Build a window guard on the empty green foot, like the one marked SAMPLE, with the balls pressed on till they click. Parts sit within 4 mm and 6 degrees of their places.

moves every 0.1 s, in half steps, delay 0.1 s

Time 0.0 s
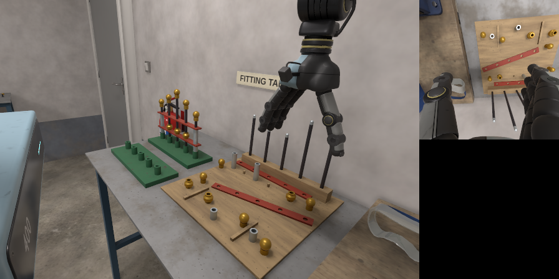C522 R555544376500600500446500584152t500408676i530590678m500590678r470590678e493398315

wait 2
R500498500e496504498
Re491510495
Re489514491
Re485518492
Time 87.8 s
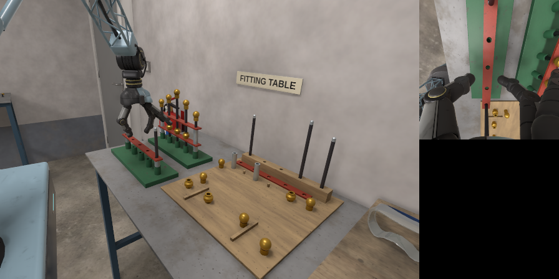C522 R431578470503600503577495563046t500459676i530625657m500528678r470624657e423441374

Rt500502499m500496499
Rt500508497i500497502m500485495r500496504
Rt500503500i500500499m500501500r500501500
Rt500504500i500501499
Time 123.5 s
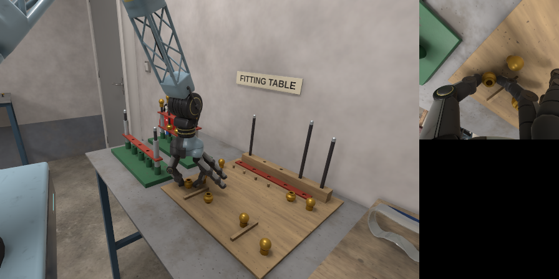C522 R485609424504600500599496487028t500473676i530624657m500525678r470625657e446442374

Rt500510496i500492506r500493506
Rt500512496i500492506m500482494r500492506
Ri500492506r500492506
Ri500492505r500492506
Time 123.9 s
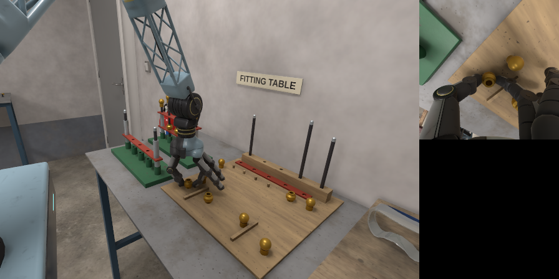C522 R485609424504600500599496487025t500474675i530615664m500523678r470616664e446442374

Ri500492505r500492505
Ri500492505r500492505
R500496500i500492505
R500478500i500492504r500494503
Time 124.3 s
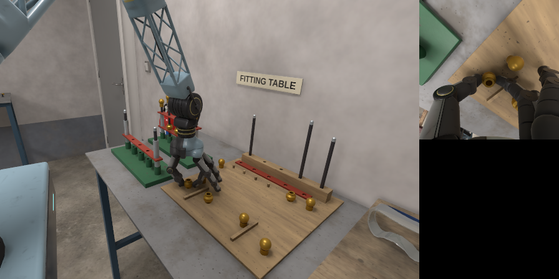C522 R486609424504600500599496487025t500474675i530604671m500523678r470605671e446442374

R500454500i500493503
R500426500i500494502r500496502
R500406500r500496502
R500392500
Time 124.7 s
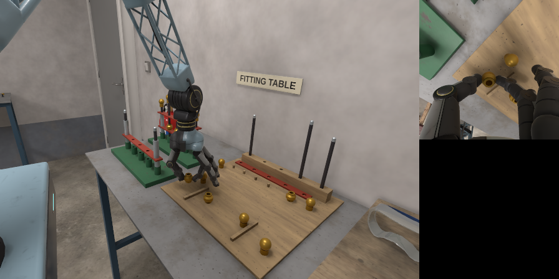C522 R485598424504600500599496487025t500474675i530595675m500523678r470600674e443434367

R498388500
R494388505r500497501
R487388511
R478392520
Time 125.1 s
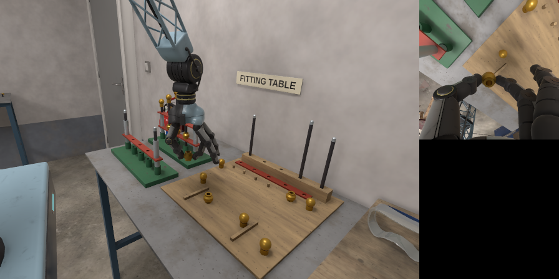C522 R485579425504600500599496487025t500474675i530594676m500523678r470597676e439426357

R467398528e466472461
R452414541e463484476
R437432553498498500500
R426458562
